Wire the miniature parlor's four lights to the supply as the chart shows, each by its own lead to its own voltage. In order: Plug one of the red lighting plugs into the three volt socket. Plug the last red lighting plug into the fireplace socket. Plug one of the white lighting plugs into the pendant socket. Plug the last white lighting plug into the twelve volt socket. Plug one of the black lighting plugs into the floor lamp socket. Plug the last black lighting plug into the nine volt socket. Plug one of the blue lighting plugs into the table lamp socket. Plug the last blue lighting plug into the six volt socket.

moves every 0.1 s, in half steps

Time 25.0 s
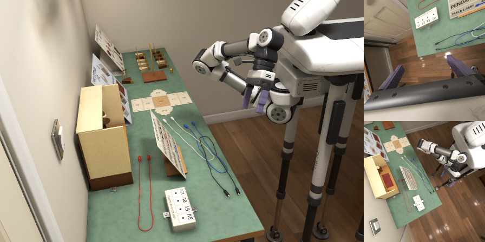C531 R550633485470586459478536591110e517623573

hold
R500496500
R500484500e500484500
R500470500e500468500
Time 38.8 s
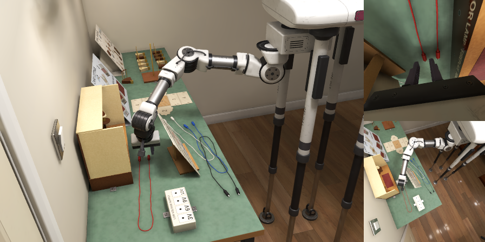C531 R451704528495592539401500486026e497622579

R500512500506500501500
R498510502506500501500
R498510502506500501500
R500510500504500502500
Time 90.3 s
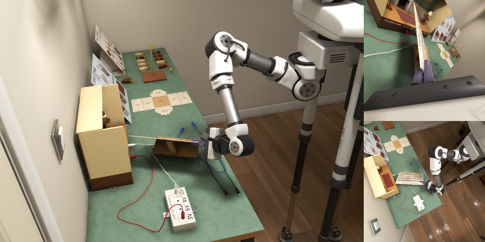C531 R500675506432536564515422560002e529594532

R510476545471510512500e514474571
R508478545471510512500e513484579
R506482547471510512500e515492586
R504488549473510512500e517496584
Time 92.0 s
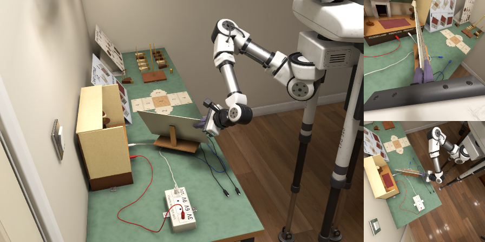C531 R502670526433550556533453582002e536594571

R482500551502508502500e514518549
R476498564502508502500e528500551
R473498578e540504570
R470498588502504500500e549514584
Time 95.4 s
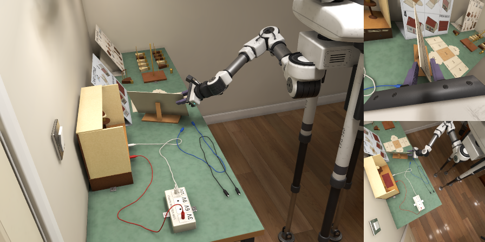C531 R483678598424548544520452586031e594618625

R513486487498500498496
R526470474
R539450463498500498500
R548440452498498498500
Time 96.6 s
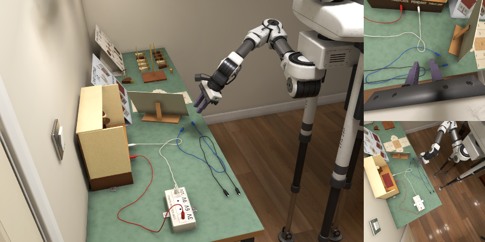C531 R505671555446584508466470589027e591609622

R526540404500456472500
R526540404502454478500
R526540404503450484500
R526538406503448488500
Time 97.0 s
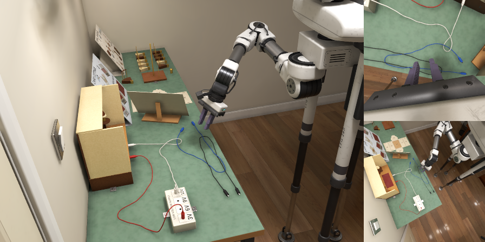C531 R511680534461592493433477571027e575610617

R526538408499448492500
R524538410495448494500
R524536412492446495500
R523536414491446493500
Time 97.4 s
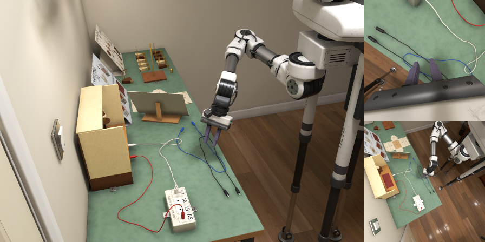C531 R516688514472593478410482539027e560617612

R523536416489446491500
R523534418487446491500
R523532418485446489500
R523532420485446487500
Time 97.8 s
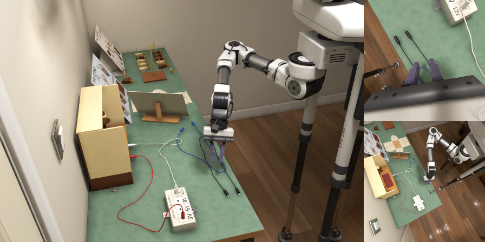C531 R522696496492592461400491500027e549628605

R522532426487450487500
R522530434491454487500
R517522445493462489500
R512516459495474492500
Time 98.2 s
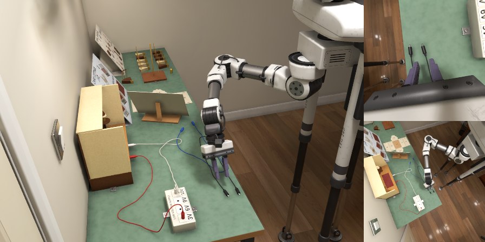C531 R526702481515588456406499467027e538639594

R506510476496484496500
R503504490
hold
R500500500500500500500
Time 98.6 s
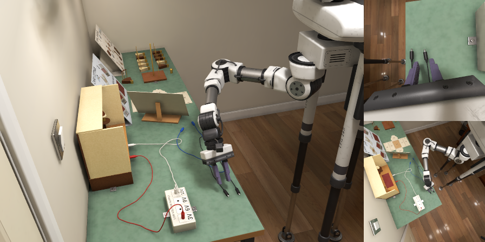C531 R527703478520587456408501460027e536642591

hold
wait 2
R500502496492500495500
R501508492485502493500
R503516486479504492500
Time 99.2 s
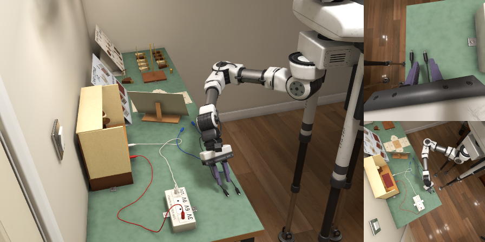C531 R527704477522584451408501460027e537646593

R506524480477504492500
R504526480481502492500
R503526484486500495500
R501522492
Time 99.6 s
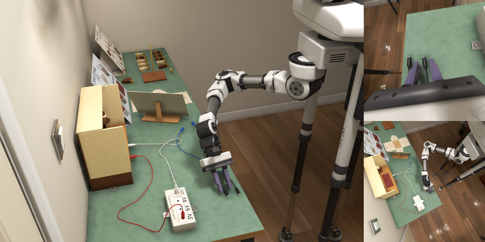C531 R528710473526575439408501462027e541657594

R500516498
hold
R502504500500500500474
hold
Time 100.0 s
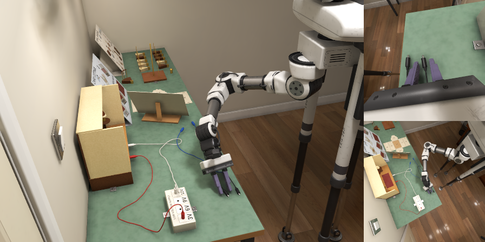C531 R527711473526574438408500462026e541659594

hold
hold
hold
hold
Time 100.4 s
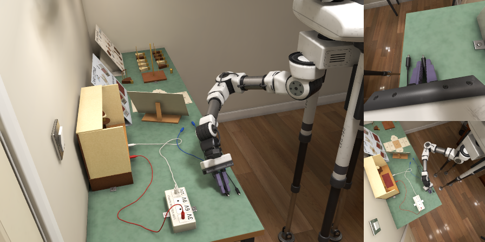C531 R528711473526574438408500462011e541659594

hold
hold
R488486503502508500500
R473462508502516502500
R459440515504526502500
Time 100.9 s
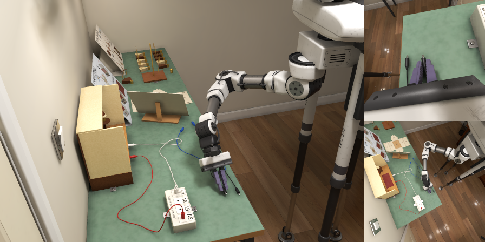C531 R525707473522575437406500467011e542656596

R444428521506536504500
R429432528506544504500
R419444533506552504500
R413462535508556503500
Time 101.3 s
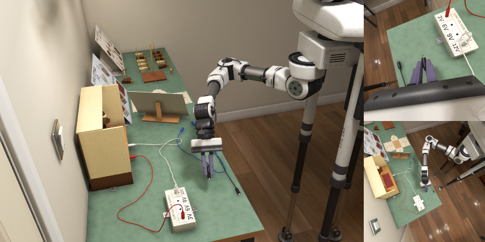C531 R510693479499578437400498499011e543642600

R411478537508556503500e502454502
R407488536506558503500
R406492538504558500500
R406496538502558500500
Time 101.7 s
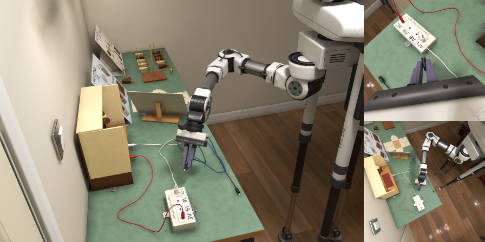C531 R490690487473581447409497541011e543633600

R406502540500558502500
R404510540498558502500
R404514540496556504500
R406522538494556505500
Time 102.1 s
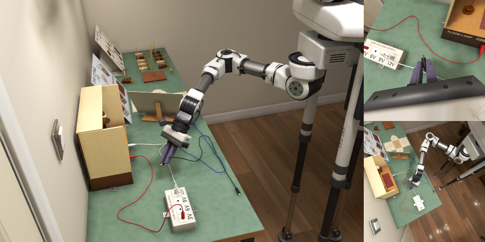C531 R469691496453579462434497575011e540633597

R408530538494554505500
R415542535494550505500
R425552532496544506500
R444552525497534506500
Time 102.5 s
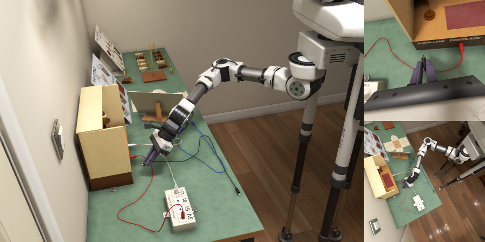C531 R451699504439576479467500594011e536643592

R463546515498522504500
R481530508498512502500
R492514503500506502500
hold
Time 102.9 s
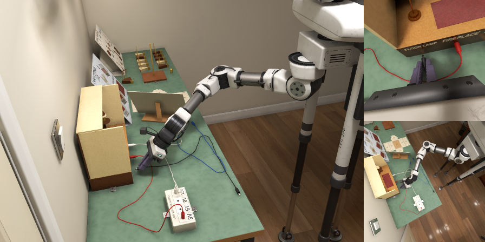C531 R445706506435574485478501598011e535648589

R500502500
hold
hold
hold
R494502497
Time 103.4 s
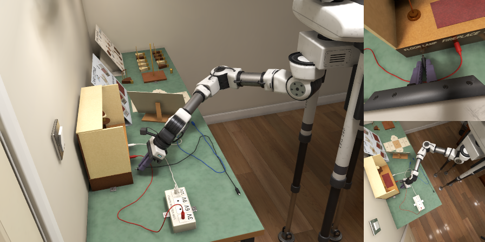C531 R445706506435574485478500598011e534649589

R488504497
R488504497
R490502497
R486500497
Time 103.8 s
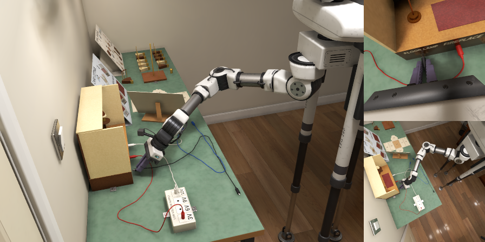C531 R442707506435574485478500598011e533649587

R482500496
R480500496
R478500496e489492485
R480500496
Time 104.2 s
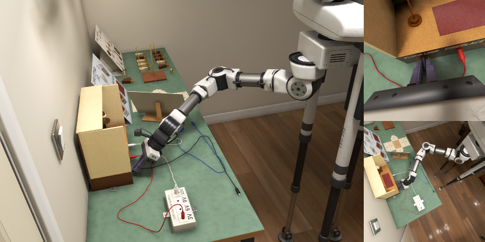C531 R440707505436575485478500598011e532648585

hold
hold
R496500500
R504500500
R506500501500500502500
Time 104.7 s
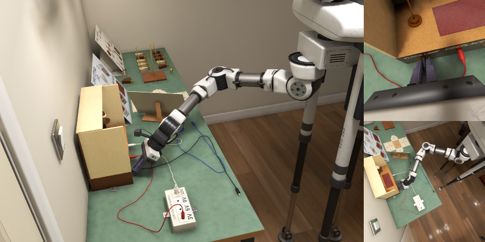C531 R440707505435574485478500598011e532648585

hold
R504500500
hold
R500500500500500500500
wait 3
R502500500500500500512
hold
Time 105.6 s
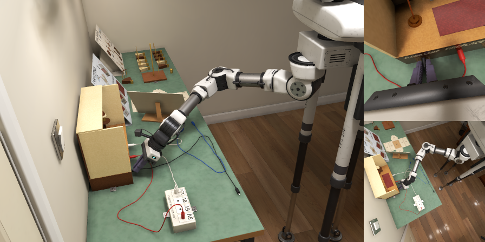C531 R440707505434574485478500598011e532648585

hold
hold
hold
hold
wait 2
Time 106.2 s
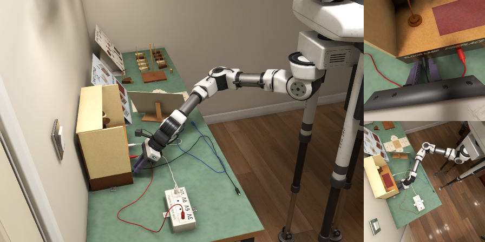C531 R440707505434574485478500598023e532648585

R518484504500500498504
R540468507500502496500
R562458505501512490500
R576458498502524482500
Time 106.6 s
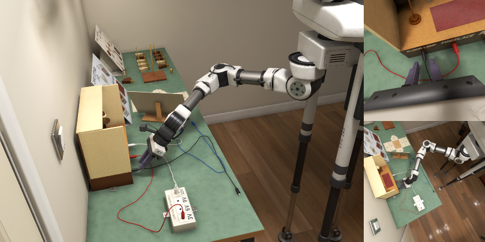C531 R448701506437576488482501598027e534645589

R587462487500534474500
R592470478497540470500e480470472
R595476472495544469500
R595482470493544467500
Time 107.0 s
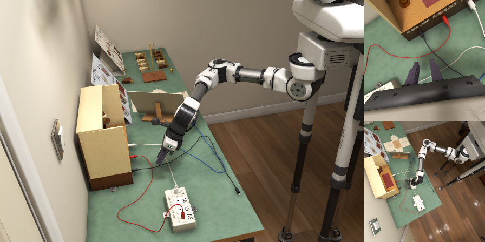C531 R468694502452588501510504599027e531639585

R593488468491544467500
R595494466489546469500
R595500466486546471500
R595506464484546471500
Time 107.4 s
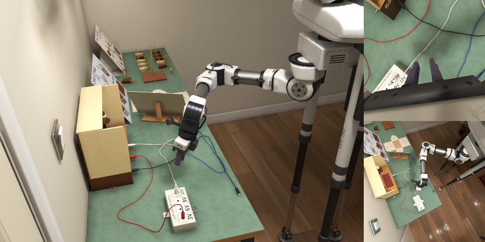C531 R488692495474596505543507590027e528641579

R593514464484546471500
R593518464482544472500
R593520464480544474500
R593520466478546474500
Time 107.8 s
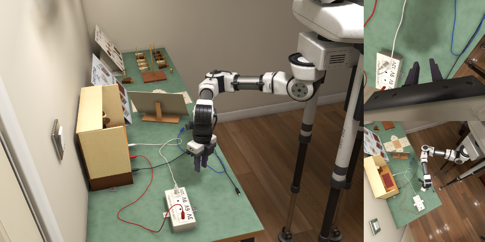C531 R508695487495600497572506569027e528650577

R591522466478546476500e519566508
R589522465476544478500
R585520467475540482500
R577518472477538484500
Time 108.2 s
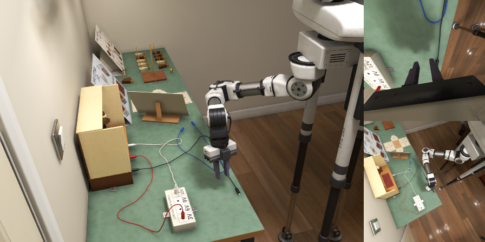C531 R528700480507597479591503541027e533664580

R560514477481530488500
R546510482485522493500
R527506490490514495500
R510502495
